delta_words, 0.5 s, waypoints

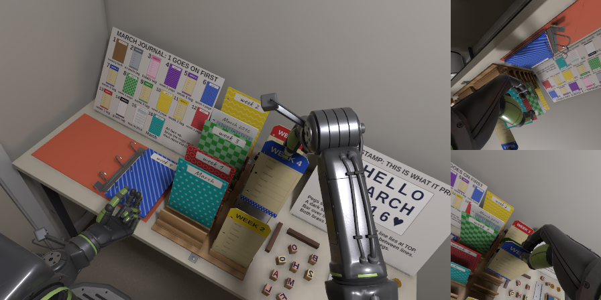R 231 474 396, -8 100 5, 45 -1 89, 0, tips 15 41 124, 23 52 125, 6 52 125, -10 40 60, -21 41 54. L -113 682 374, 41 -47 78, -38 -87 -32, 32, tips 15 -23 124, 24 -70 125, 6 -70 125, -10 -40 66, -22 -39 59. Base. Camera 824, 15 77 62, 98 -19 0

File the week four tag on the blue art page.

R left 23 up 103 away 25 tipnear 2 tipleft 2t504533482i496482491m499483489r500501497l500501497 L up 35 away 5 tipaway 21 ccw 3 tipleft 1 open 1t500500500i500499500r500500500l500500501 B500500500
